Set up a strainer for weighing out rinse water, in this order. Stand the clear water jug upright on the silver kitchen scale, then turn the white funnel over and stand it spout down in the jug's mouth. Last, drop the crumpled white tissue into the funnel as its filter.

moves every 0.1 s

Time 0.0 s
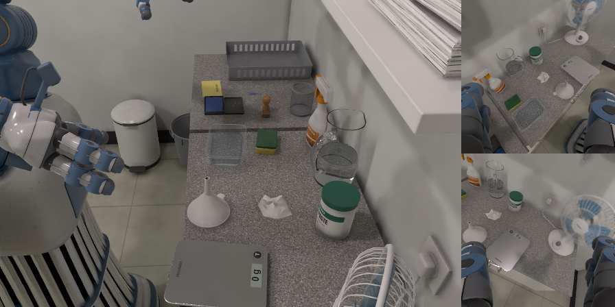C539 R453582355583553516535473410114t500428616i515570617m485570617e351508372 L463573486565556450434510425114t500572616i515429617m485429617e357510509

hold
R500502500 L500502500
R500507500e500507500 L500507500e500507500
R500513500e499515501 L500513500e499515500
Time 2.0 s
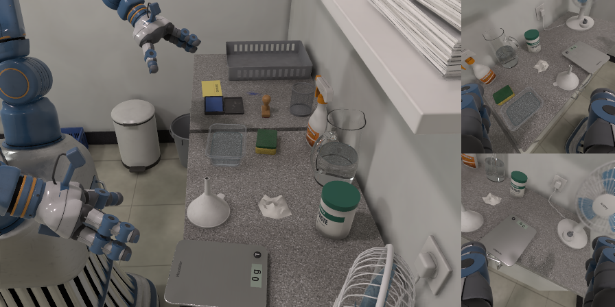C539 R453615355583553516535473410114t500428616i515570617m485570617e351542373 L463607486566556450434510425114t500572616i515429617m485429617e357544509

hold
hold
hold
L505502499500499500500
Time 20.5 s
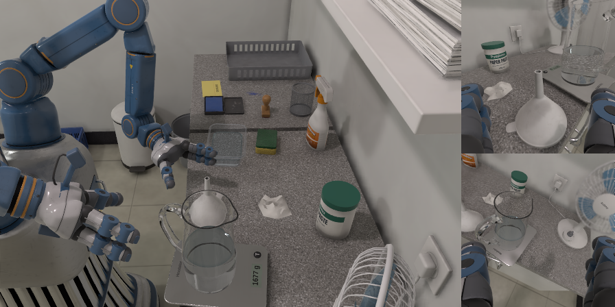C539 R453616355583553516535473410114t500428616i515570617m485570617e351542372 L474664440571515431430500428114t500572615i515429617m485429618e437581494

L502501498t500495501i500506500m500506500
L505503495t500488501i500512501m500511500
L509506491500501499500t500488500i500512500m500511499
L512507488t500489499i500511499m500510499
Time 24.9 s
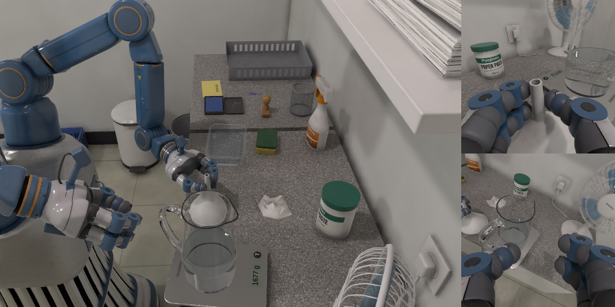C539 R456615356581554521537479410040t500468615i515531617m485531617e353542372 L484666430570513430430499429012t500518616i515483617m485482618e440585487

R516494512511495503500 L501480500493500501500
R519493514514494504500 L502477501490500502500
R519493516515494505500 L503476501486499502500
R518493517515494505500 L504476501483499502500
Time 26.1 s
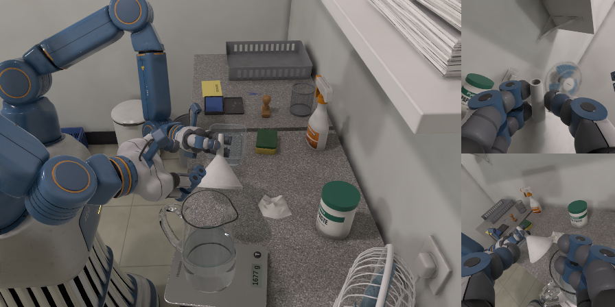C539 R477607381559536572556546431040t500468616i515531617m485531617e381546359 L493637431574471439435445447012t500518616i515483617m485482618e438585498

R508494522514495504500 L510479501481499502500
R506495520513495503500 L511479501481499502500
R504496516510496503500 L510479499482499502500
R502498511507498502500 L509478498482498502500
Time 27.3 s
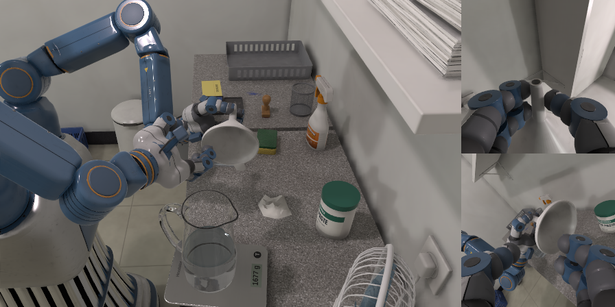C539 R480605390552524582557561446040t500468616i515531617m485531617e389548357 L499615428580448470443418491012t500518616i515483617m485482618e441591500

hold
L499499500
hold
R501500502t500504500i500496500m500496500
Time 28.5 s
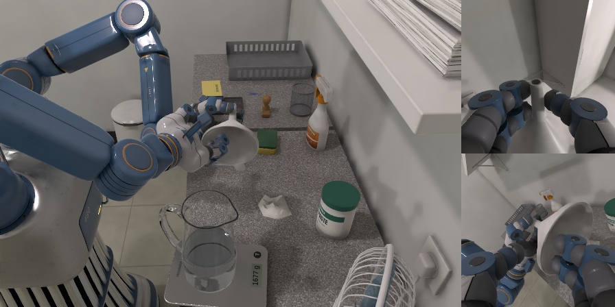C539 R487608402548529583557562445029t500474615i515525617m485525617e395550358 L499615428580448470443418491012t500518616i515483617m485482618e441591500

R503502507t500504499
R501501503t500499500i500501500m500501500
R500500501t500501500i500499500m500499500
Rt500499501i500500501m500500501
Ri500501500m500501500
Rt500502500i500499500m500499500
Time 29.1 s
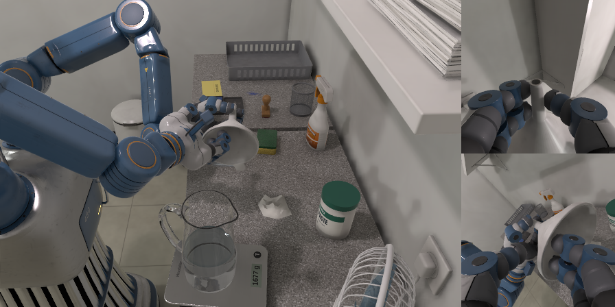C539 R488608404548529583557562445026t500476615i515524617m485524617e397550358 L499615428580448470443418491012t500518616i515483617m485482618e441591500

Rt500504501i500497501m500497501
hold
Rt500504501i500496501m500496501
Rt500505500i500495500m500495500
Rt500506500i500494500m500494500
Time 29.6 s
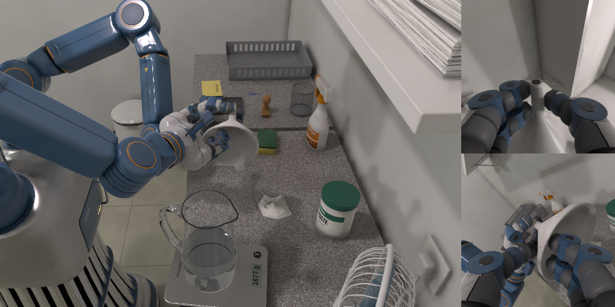C539 R488608404548529583557562445018t500480616i515521618m485521618e397550358 L499615428580448470443418491012t500518616i515483617m485482618e441591500

Rt500506499i500494499m500494499
Rt500506500i500494500m500494500
Rt500506499i500493502m500493502
Rt500505500i500493503m500493503
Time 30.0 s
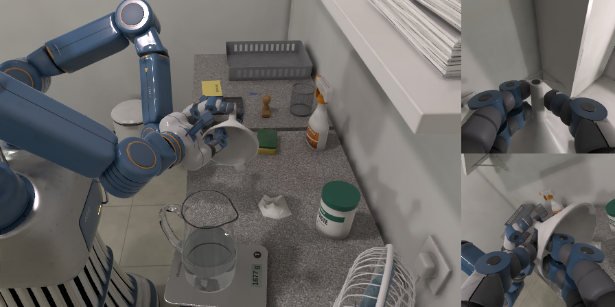C539 R488608404548529583557562445005t500487616i515515620m485515620e397550358 L499615428580448470443418491012t500518616i515483617m485482618e441591500

Rt500506500i500492501m500492501
Rt500502499i500494498m500494498
Rt500505496i500493495m500493495
Rt500509493i500490492m500490492
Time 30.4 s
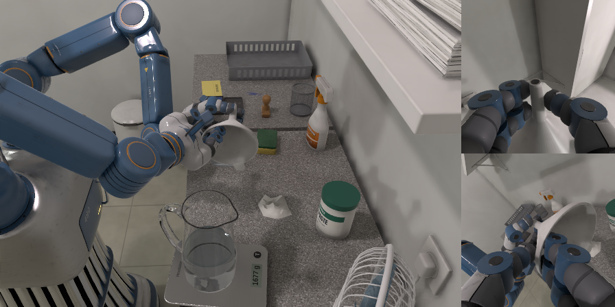C539 R488608404548529583557562445002t500487617i515512621m485511621e396550358 L499615428580448470443418491012t500517616i515483618m485482618e441591500

Rt500511492
hold
Rt500508495i501491494m499491494
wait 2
Lt500497499i501502499m500503499
Lt500499500i500501500m500501500
Lt500501500i500499500m500499500
Lt500502500i500498500m500498500
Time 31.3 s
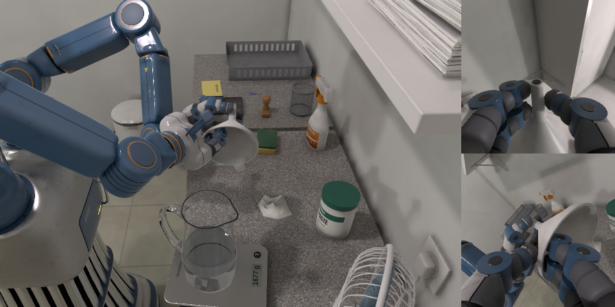C539 R488608404549529583557562445001t500489615i515513619m485513619e397551358 L499615428580448470443418491015t500519616i515483618m484481618e441591500

Lt500502500i500497500m500497500
Lt500503500i500497500m500497500
Lt500509499i500491500m500492500
Lt500514499i501488500m500489500
Lt500511500
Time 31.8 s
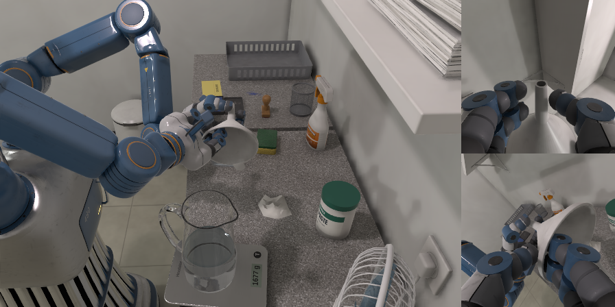C539 R488608404549529583557562445001t500490615i515513619m485513619e397550358 L499615428580448470443418491027t500526616i515477618m484476618e441591500

Rt500506497i501489494m499490494 Lt500506500
Lm501497500
hold
L498500500
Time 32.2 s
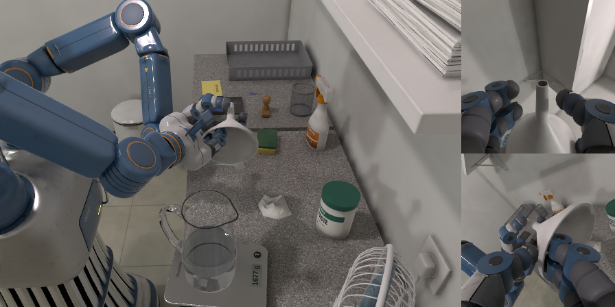C539 R488608404548529583557562445001t500490615i515513620m485513619e397550358 L499615428580448470443418491039t500532616i515470618m485470618e441591500

L496502501
L492505503
L488508506e501511511
R500499499499500499500 L484508511e500519520
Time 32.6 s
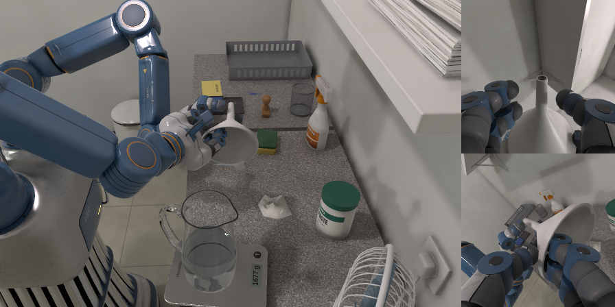C539 R488608404548529583557562445001t500490615i515513620m485513619e397550358 L496617429580448470443418491040t500532616i515469618m485470618e441593502

R501499499497500499500 L482507517e496517527
R501498497494499499500 L483505524e492507526
R502497495490499499500 L484502531
R503497493487499498500 L486499533
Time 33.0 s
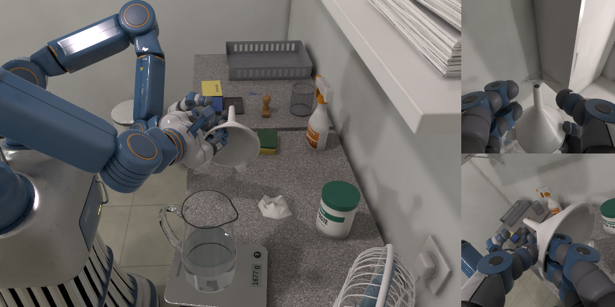C539 R489608403548534581558557442001t500490615i515513620m485513619e395550359 L490619437580448470443418491040t500532616i515469618m485470618e438596513

R503496493484498497500 L488498532
R503496492483498497500 L491498526
R501495492482498497500t500505497i502488493m498489494 L494498517
R500495491482498497500 L497499509
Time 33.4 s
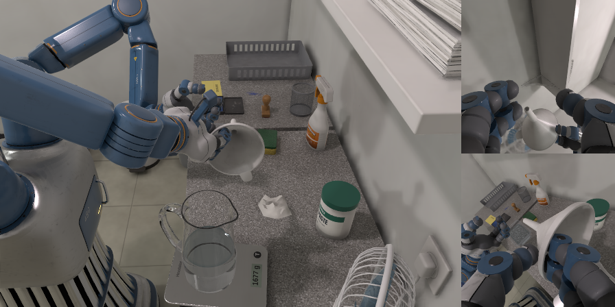C539 R490606399548553570562537431001t500490615i515513620m485513619e392548361 L485619451580448469443418491040t500532616i515469618m485470618e432592521

R498495490482498497500
R497495491483498498500
R496494492483499497500
R495495493482499497500
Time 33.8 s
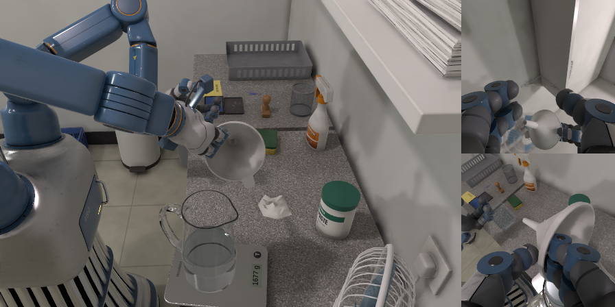C539 R489604395548568555565515425001t500490615i515513619m485513619e388546363 L485619452580448470443418491040t500532616i515469618m485470618e432592522

R494495493482498497500
R493496493482498498500
R492496493482498498500
R492497494482498497500
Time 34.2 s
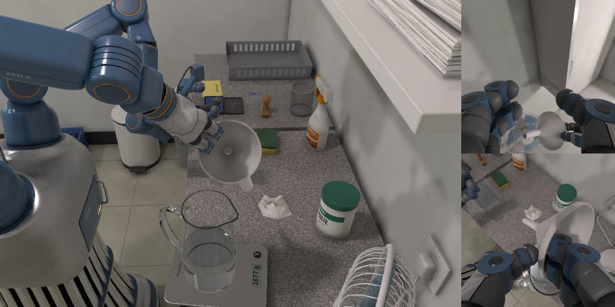C539 R486602392550579537567492426001t500490615i515513619m485513619e384544364 L485619451580448470443418491040t500532616i515469618m485470618e432592522

R492497494483498497500
R492497494483498497500
R492498494482498497500
R491498494482498497500
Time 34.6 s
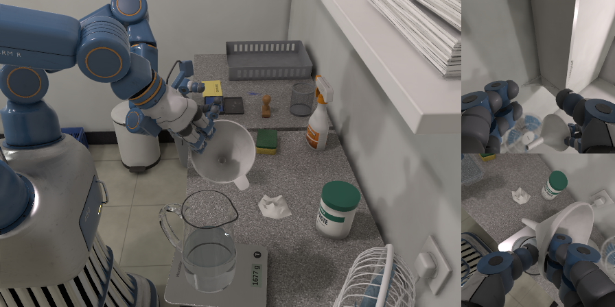C539 R483601389553583517568470433001t500490615i515513619m485513619e379543365 L485619451580448470443418491040t500532616i515469618m485470618e432592522

R490499494482498498500
R491500495482498498500
R491501495482498497500t500504498
R491502496482498497500
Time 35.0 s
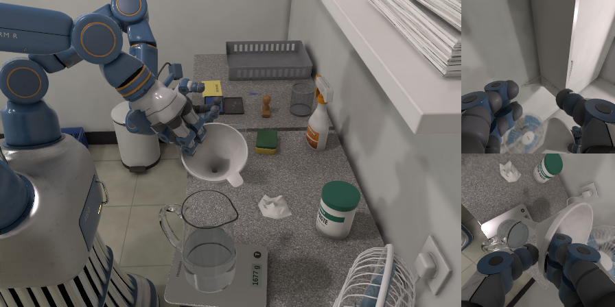C539 R479601387555583495569451446001t500490615i515513619m485513619e376543365 L485619451580448470443418491040t500532616i515469618m485470618e432592522

R491504497482499497500
R493505497484499497500
R494505497486498498500
R495504498488499499500
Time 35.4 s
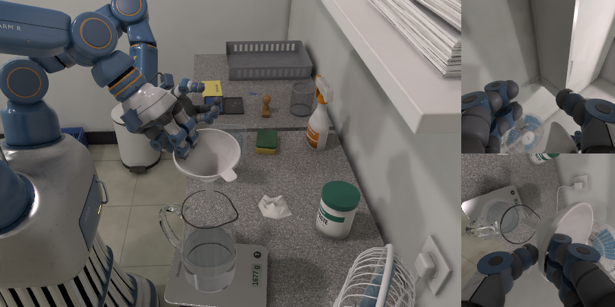C539 R476603386559578477568437462001t500490615i515513619m485513619e376542366 L485619452580448470443418491040t500532616i515469618m485470618e432592522

R496502499492499499500
R498501500495499499500
hold
R499500500
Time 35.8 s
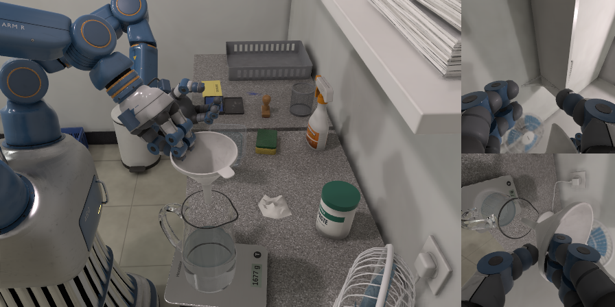C539 R475604386560575471567433468001t500490615i515513619m485513619e376542366 L485619451580448470443418491040t500532616i515469618m485470618e432592522

hold
hold
hold
R500504500
R500510500
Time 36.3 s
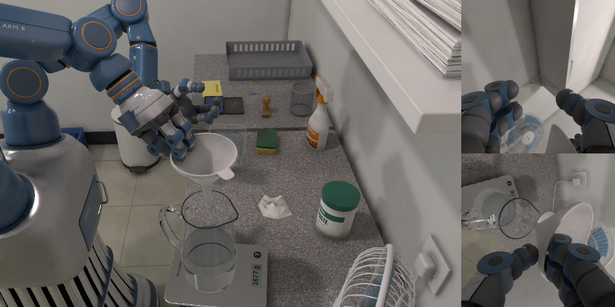C539 R474605386560575471568434468001t500490615i515513619m485513619e376542366 L485619451580448470443418491040t500532616i515469618m485470618e432592522

R500518499m498488493
R500525499501501501500
R500531499
R500534499
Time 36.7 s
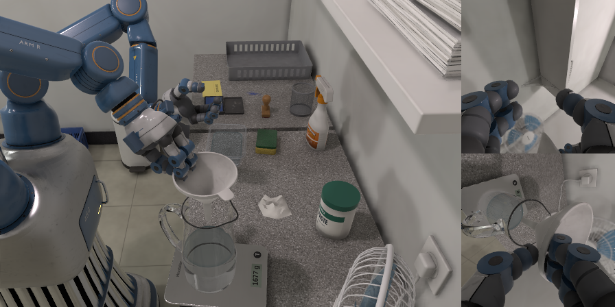C539 R475617385559575471568434467001t500490615i515513619m485513619e381543367 L485619451580448470443418491040t500532616i515469618m485470618e432592522

R500532500
R500528500i502487492
R499523500
R499518500
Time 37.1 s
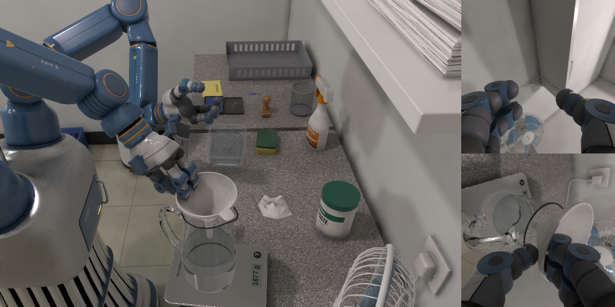C539 R475629385559575471568434467001t500489615i515513619m485513619e388544368 L485619451580448470443418491040t500532616i515469618m485470618e432592522

R500513500
R500509500
R499506500
R499505500
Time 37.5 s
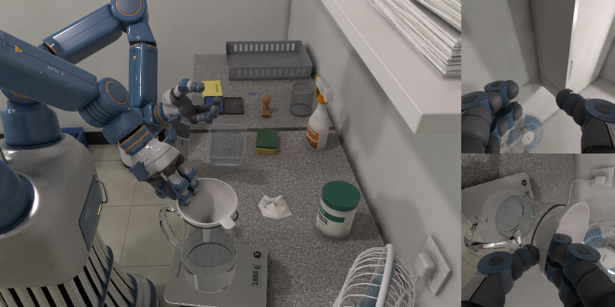C539 R475632385559575471567434467000t500491614i515513619m485513619e390544368 L485619452580448470443418491040t500532616i515469618m485470618e432592522

L500500500
Rt500502500m498487492
hold
hold
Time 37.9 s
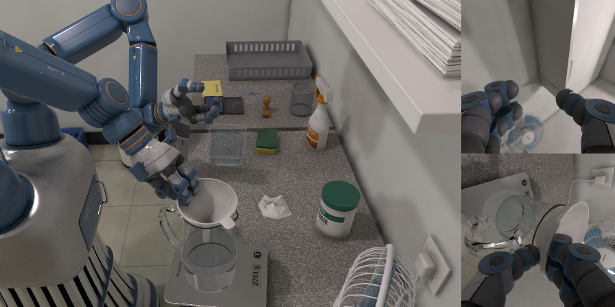C539 R475632385559575471567434467000t500491614i515513619m485514620e391544368 L485619452580448470443418491040t500532616i515469618m485470618e432592522

Rt500501499i501493496m499493496
Rt500499500i500499500m500499500
Ri500501499m500501499
Rt500497500i500502499m500502499
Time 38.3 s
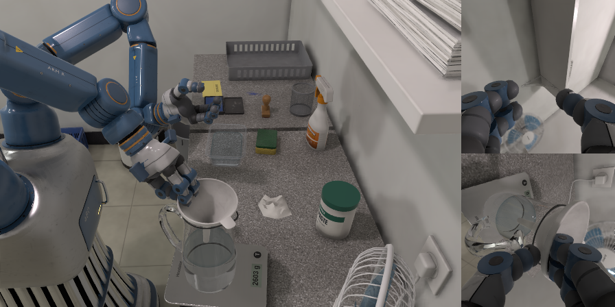C539 R475632386559575471567434467002t500491613i515515620m485516620e391544368 L485619452580448470443418491040t500532616i515469618m485470618e432592522

Ri500504499m500502498
Rt500495501i500503499m500503499
Rt500487503i500508498m499509500
Rt500478504i500513499m499512498
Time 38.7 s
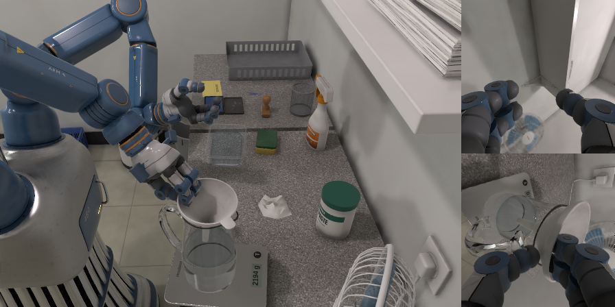C539 R475633385559575471568434467011t500487613i515520618m485521619e391544368 L485619452580448470443418491040t500532616i515469618m485470618e432592522

Rt500477504i500510499
Rt500486502m500506499
Rt500495501
Rt500497501i500501500
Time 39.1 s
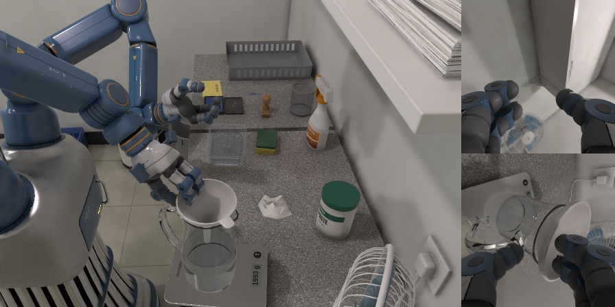C539 R475633385559575471568434467033t500472615i515528617m485528617e391544368 L485619452580448470443418491040t500532616i515469618m485470618e432592522

R499498500t500497501
R496494502
R494488505t500497501
R493484509501501500500t500499500
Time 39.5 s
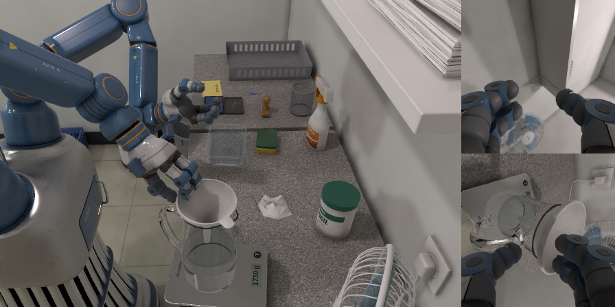C539 R473629387559576471568434466036t500470616i515528617m485528618e389544368 L485619452580448470443418491040t500532616i515469618m485470618e432592522

R497483516503503501500t500501500
R504485523506504502500
R514490529508505503500
R525497534510507504500
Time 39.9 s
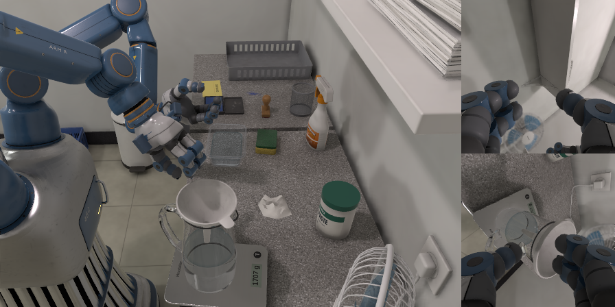C539 R477624398554580475567441456035t500471616i515528617m485528618e390544370 L485619451580448470443418491040t500532616i515469618m485470618e432592522

R533507535512508505500
R537516534513508505500
R538522531513508504500
R537526528513508504500
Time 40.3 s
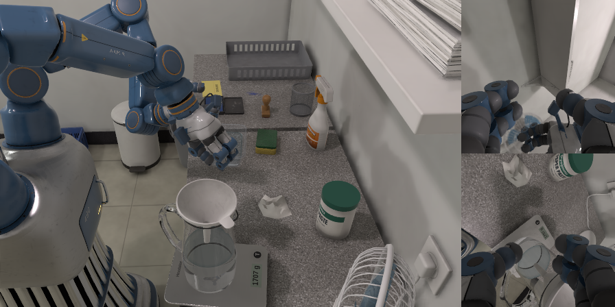C539 R493631412545588485564456437035t500471616i515528617m485528618e410550377 L485619452580448470443418491040t500532616i515469618m485470618e432592522

R537530525512508504500e544528512
R536533523512508504500
R535536521513509505500
R533538519513509505500
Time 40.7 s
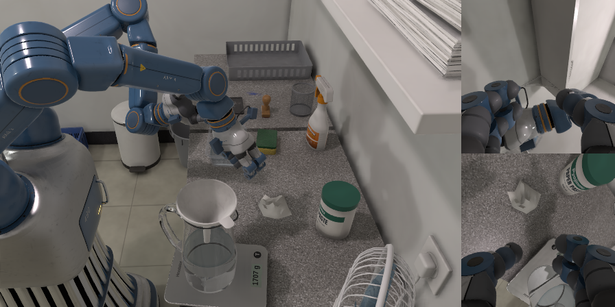C539 R509646422537593496557474422035t500471616i515528617m485528618e428564383 L485619452580448470443418491040t500532616i515469618m485470618e432592522

R530541517513508504500
R527544514513508504500
R523543511512508503500
R518540508510507503500
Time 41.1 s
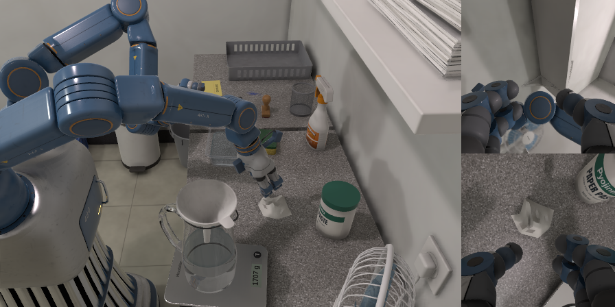C539 R520665428531595509548493413035t500471616i515528617m485528618e441581386 L485619451580448470443418491040t500532616i515469618m485470618e432592522

R512532505508505502500
R507522502506503501500
R503512501503502501500
hold
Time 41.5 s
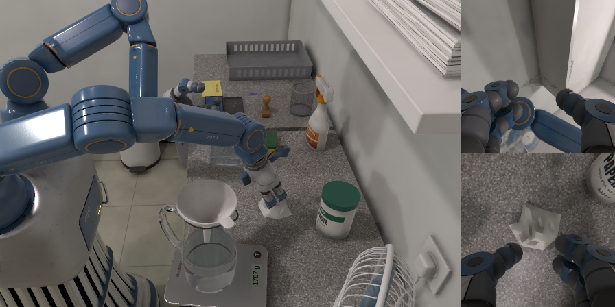C539 R523674429529595515544500410035t500471616i515528617m485528618e446590386 L485619451580448470443418491040t500532616i515469618m485470618e432592522

hold
hold
hold
hold
R501502501500501501500t500497500i500503500m500502500
